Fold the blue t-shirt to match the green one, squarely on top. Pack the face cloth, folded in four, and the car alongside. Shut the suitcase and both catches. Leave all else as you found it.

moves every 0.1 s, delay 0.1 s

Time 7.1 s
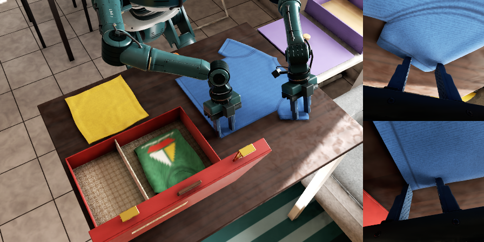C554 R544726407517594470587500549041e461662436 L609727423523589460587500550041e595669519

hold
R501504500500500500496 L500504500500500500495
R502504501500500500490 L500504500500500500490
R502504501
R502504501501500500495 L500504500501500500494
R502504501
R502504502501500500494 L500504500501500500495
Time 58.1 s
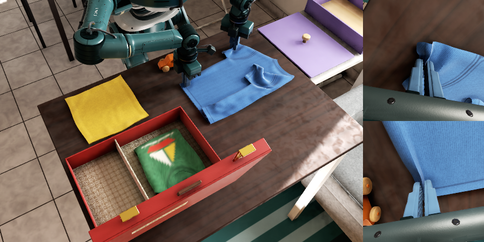C554 R513726460499600501550502413006e443659434 L559726507500600501586501449005e616661555

R501496499503500502500 L502484496502507501500
R501495498503500502500 L503483495502508501500
R502495498504500502500 L505482493502509502500e497488497
R502495497504500503500 L505482491503509502500
R502495496504500503500 L506482488503509501500
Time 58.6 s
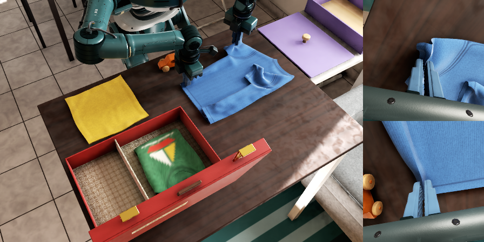C554 R513724460496600508549509413006e443658434 L560717504497600505578505437005e615657554

R502495496504500502500 L507483487502510501500
R502495495504500502500 L508485485502510502500
R503496495504500503500 L510486484503509502500
R503496494504500503500 L510488483503509501500
R503497494504500502500 L510489482502509501500
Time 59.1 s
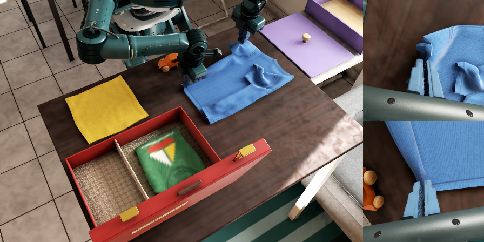C554 R515721457491598515549517414006e445658434 L565709497496599510566510425005e614653550

R503497494504500502500 L511491481502509502500
R504498494504500502500 L512492480502509502500
R504498494504500503500 L512495480502510501500
R503498494504500503500 L511497480502510501500
R503498494504500502500 L511499480502509502500
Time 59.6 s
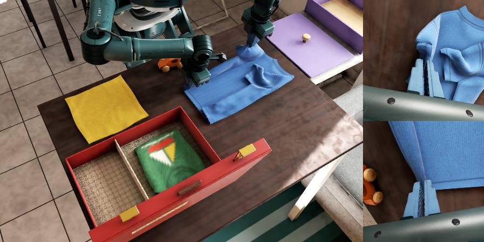C554 R516720454487597522548526416005e448659434 L571705487496599515551515416005e611653544

R503499493504500502500 L511500480503509502500e492499484
R504500493504500502500 L511503480503509501500e491499483
R504501494504500502500 L511504481502509501500
R503501495504500503500 L511507483502509502500
R503502495504500503500 L510509484502509502500
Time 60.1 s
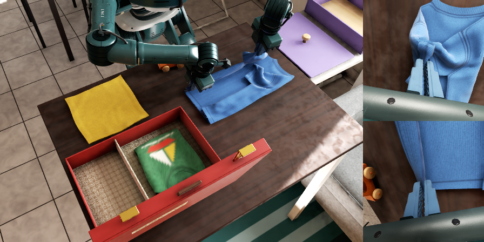C554 R518719451483594530547534418005e451660435 L576706476495598521536521409005e607653535

R502502495504500503500 L509511484502509501500
R502503495504500502500 L508511485502509501500
R502503496504500502500 L507513488502510502500
R502504497504500502500 L506514490502509502500
R502504498504500502500 L505515492502508502500
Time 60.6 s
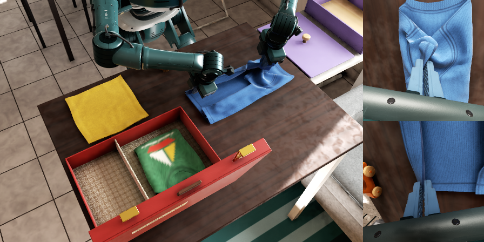C554 R519721448479591537545542421005e455662435 L581712469496597526519526405005e602657527

R501504498503500502500 L503515493502508501500
R500503498503500502500 L502513495502507501500
R500502499 L501511497501506501500
R500502500501500501500 L501506499
hold
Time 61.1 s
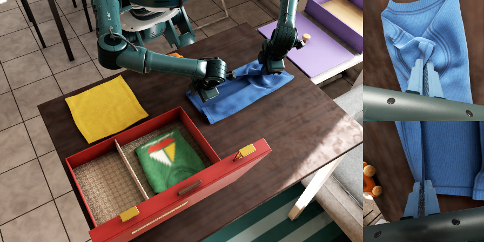C554 R520722447476588541544547424005e458664435 L582719466497595530507530405005e599661523

R500500500
hold
L500501499
R500501499501500500500 L500502497501501500500
R501502498 L501504495501502500500
R501502498501500501500 L501506494501503501500
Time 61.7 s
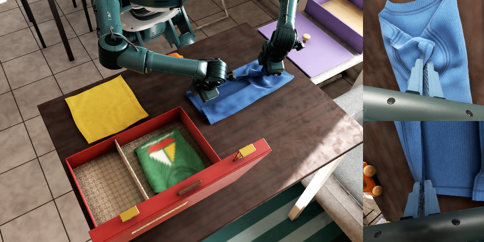C554 R520723447476587542543548424005e459665436 L582719465497595530506530405005e598661522

R501502499501500501510 L501506495501503501510
R501501499 L500504497
R501499498 L500501498
R502498497 L500500497499500500500
R503499495 L500500495498500500500
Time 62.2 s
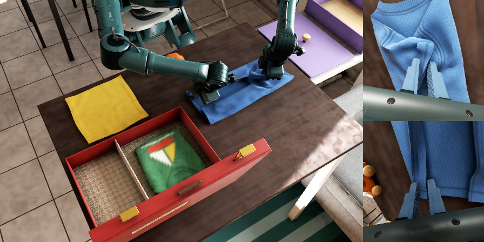C554 R520723446475587543543550425015e460665436 L582721463497595531503531405015e596663520

R503501494499500499500 L500500493497500500500
R503501494498500499500 L500500492496500499500
R504500493 L501500491496500499500
R505500492498500499500 L501499489496500500500e497495498
R506501491497500498500 L501500487495500500500
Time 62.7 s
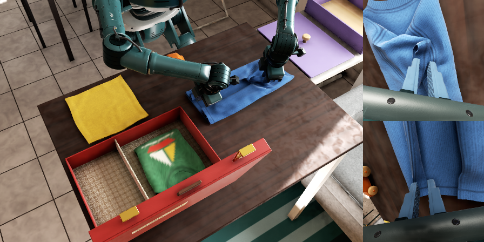C554 R522723443476588541544548424015e462665436 L583721459498597525503525403015e595663519

R506500489495500497500 L501499486494500499500
R506500489494500497500 L500499486494500499500
R506499490494500496503 L500498486494500499503
R505497492492500495500 L499496490493498499500
R504493493490500494504 L499493494493497500503
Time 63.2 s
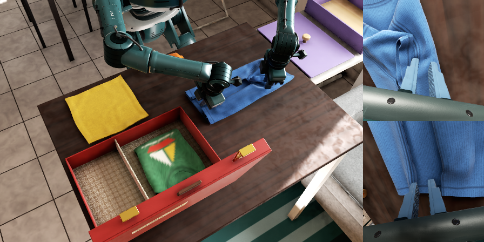C554 R525723438481593533546538420018e462664436 L583721452499599515503515401018e594661518

R503487494490500494500 L499488498494496500500
R503482495490500494500 L499483498494496499500
R503478496490500495500e491480500 L499479498495496499500
R502477497491500495504 L500478498495496499503
R502478497492500495500 L500480499496497499500
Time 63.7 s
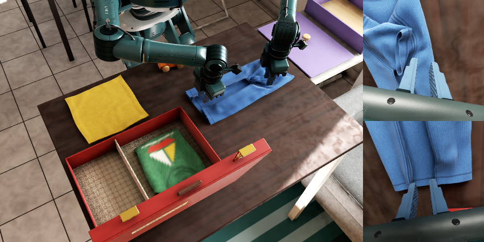C554 R527714435491598515549517414024e457657436 L582712450499600504510504401024e597658521

R501481498494500496500 L500482499497497499500
R501488499496500498500 L500489500498498500500
hold
hold
hold
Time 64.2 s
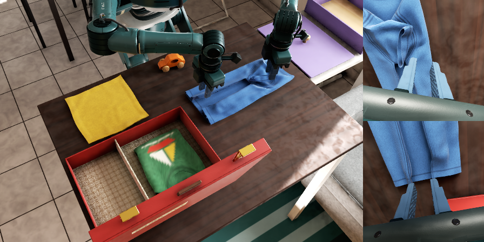C554 R527708434496600507549508413025e454652436 L582706450500600500514500401024e599655523

hold
R500500500 L500500500
R500499500 L500500502500504500500
R500497500 L499500505500510500500
R500496501499500499503 L499500508500514500503
R500495502 L499501509500516500500e505496506
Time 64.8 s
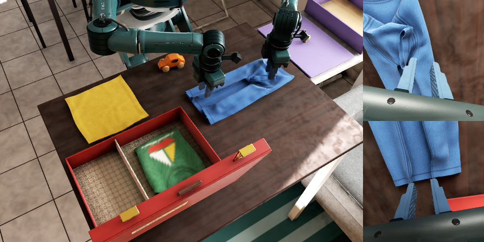C554 R527707434496600507549508413025e454651436 L582706452500600500505500400024e599655524

R500494502 L499501508500516500500e505497507
R500493502499500500500 L499501508500516500500
R500493502499500500503 L498502508500516500503
R499493502499500499500 L498502509500516500500
R499493502499500499500 L499503508500516500500
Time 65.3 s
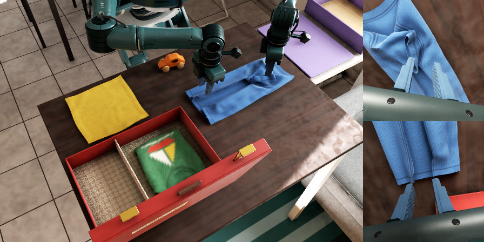C554 R527704435497600505550506413031e454650436 L581707456500600500476500403030e602655528

R500492502499500499500 L499503508500516500500
R500492502499500499504 L499503507500516500500
R500492502 L498503507500516500500
R500492502498500500500 L498503507501515500504
R500492503 L499503507501515500500
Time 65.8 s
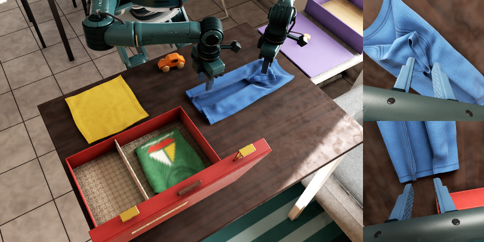C554 R527700436498600503550504413035e452648436 L581709460500600500448500414030e604656531

R500492503499500499503 L499503507500516500505e504499507
R500493502499500499500 L498504507499516500500
R500493501499500499500 L498505507499515499500
R500494502 L499506507499515498500
R500494502499500500503 L499507507498515498500
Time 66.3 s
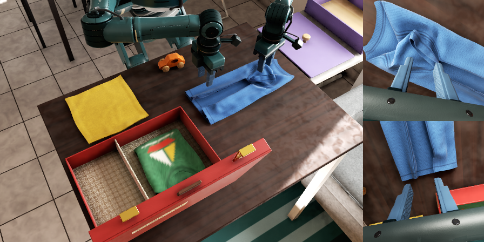C554 R527696438500600501550501413038e452646437 L580711464501600499427500432035e606657534

R500495501499500500500 L498508507498515499500
R500497501 L499508506499515499503
L499508505499516498500
L499509504499514498500
L500510502499511499500
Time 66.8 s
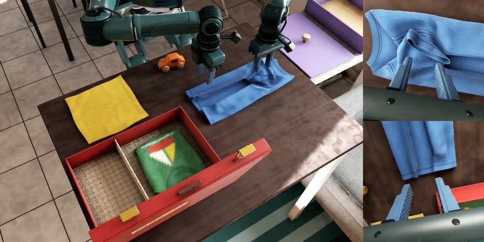C554 R527694438500600500550500413041e452645437 L579715467503600495410501456038e609659537

L500512499499508500500
L501513497499505500500
L501511495500503500500
L501508494500502500500e497501494
L501506492e497498495
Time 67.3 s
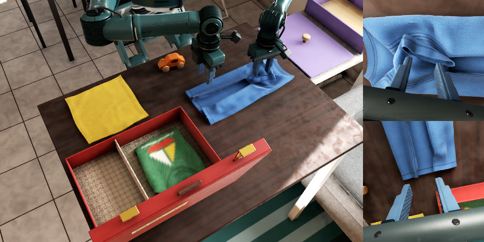C554 R527694438500600500550500413041e452645437 L579721466503600494406501466038e609662537

R500500500 L501503490500500500497e496499493
L501502488500500500496
L501501487
L502503488500500500503
L501503488
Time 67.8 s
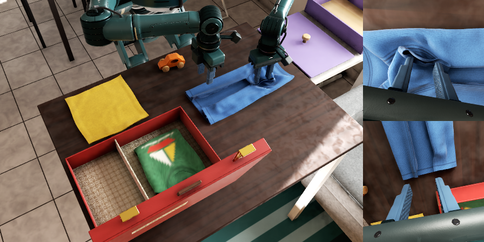C554 R527694438500600500550500413041e452645437 L580722460503600494406501466034e607662533

L501503489
L501504489
L502503489
L501502489
L501501489
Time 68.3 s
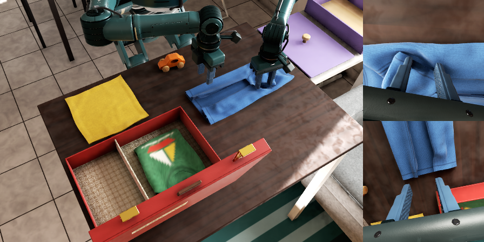C554 R527694438500600500550500413041e452645437 L581724454503600494406501466037e603663528

L502500489
L501498490
L499497492501498500500
L497494494501497501500
L497490495501497501500
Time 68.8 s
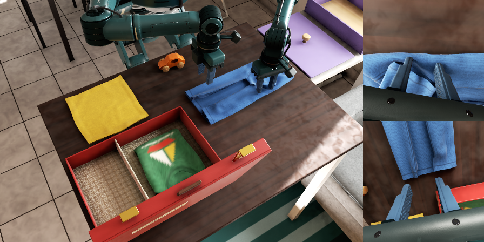C554 R527694438500600500550500413041e452645437 L581723449503600495406501465037e600664524

L496485496502496501503
L495481496502496502500
L495478496502496502500
L495476496502496501500
L495479497502497501500
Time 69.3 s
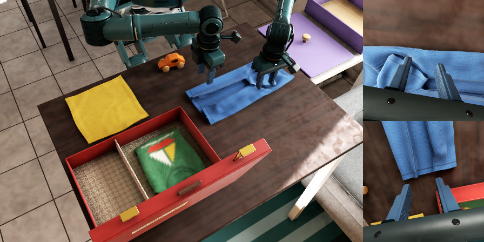C554 R527694438500600500550500413041e452645437 L579714447501600499409500459040e597661521

hold
L500498500
hold
hold
R498500503499506497500 L497499499e498495498
R497500506499512495500 L495498496
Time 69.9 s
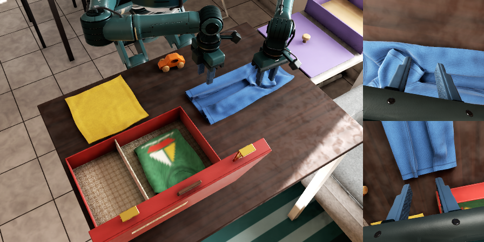C554 R527694438500600500550500413041e452645437 L578710446500600500410500457040e595658519

R496500507499514494500 L492497495499500499500
R497501507499515495500 L492498495
R497501507498515495500 L492498494499499499500
R497501506498514495500 L491498494498499499500
R497501506499514495500 L490498493
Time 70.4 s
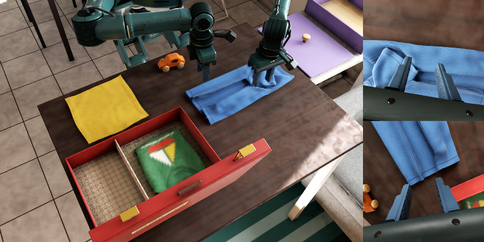C554 R525695442508600496527494404041e445645437 L574709444501600499410501456040e593657517

R497502506499515495500 L489497493499500500500
R497503506499515494500 L489497493499499500500
R497503505498514494500 L489498493498499499500
R497502505498514495500e491496501 L488499492
R497502505499514495500e494495502 L488499492499500499500
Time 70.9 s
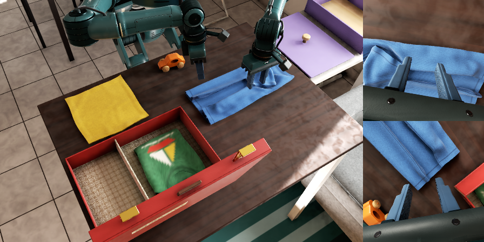C554 R524696445517598490500490400041e440645437 L569708440502600496411500455040e589656514

R497503504499514495500 L488499492498499499500
R497504504499514495500 L487499492498499499500
R497504504499515495500 L486498492498500499500
R497504504498515494500 L486499492
R498504503498514494500 L486499492498499499500
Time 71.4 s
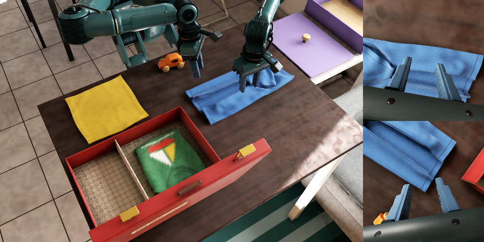C554 R522697447522596483473489404041e437644437 L562707436504600493411500454040e584656511

R498504503499514495500 L486500491498499499500
R498504502499514495500 L485500491498499499500
R498504502498514495500 L485501491498499499500
R498504502498515495500 L484501491497499499500
R498505502499515495500 L483502491497499498500e487497493
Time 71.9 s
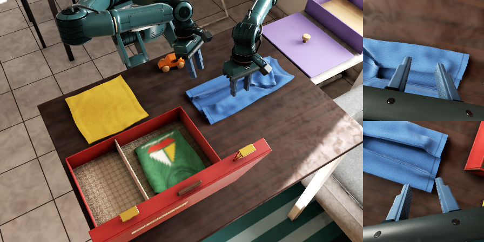C554 R521699448526593474448490415041e436644437 L554707432506599490412500453040e578656507

R498505502499514495500 L483503491497499498500
R499505501499514495500 L482503491497500499500
R499505501498514495500e505498500 L484503491498500499500
R499505500498515494500 L484504492498499499500
R499504500498515494500 L485504493497499498500
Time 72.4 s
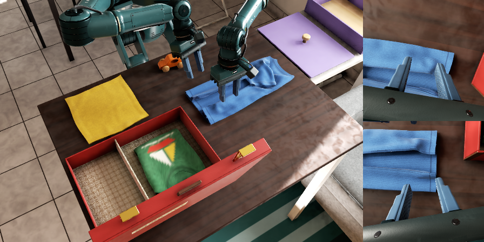C554 R520702449526590465427494432041e437644437 L545708427508599486412500452040e571656503

R499505500499514495500 L487504494497499499500
R499505500499510496500 L490504495497499499500
R499506499499507497500 L492505495
R500507499 L492506497498500499500
R500509500499501499500 L494506497
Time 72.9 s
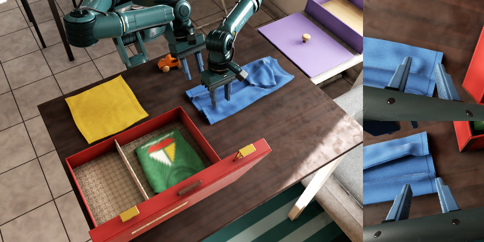C554 R520705449525586457414500449041e440645437 L539711424511598481413500451040e567657501

R500510500 L496506498
R499510500499500500500 L496507498
R500511499498500500500 L496508499
R500512500498500499500 L497508499499500499500
R499512500 L498508499
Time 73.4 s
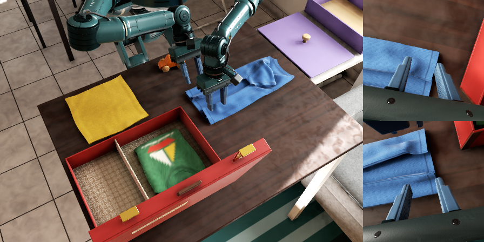C554 R520710449526585455413500450041e442648436 L536714423511597480413500451040e565659500

R499512500499500499500e501502499 L498508499
R500513499e503504499 L499507499
R500512500e503506499 L499506500
R500508500499500500500 L500504500
hold
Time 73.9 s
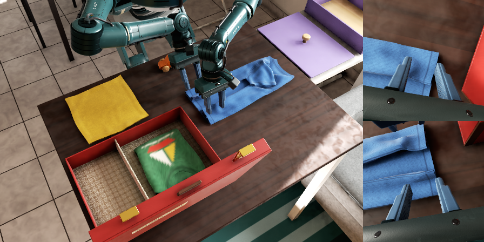C554 R520716448527584453413500450041e443651435 L535718423512597479413500451040e564661500

R500500500
hold
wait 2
R500502500 L500502500
R500505500 L500505499
R501508500 L500509499
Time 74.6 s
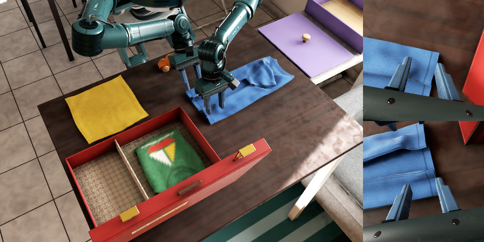C554 R519717448527584452413500450041e443652435 L535719423512597479413500451040e564661500

R501509500 L500510499
R500510500 L500510500
R500510500 L500510499
R500510500 L500510499
R501509500 L500510499
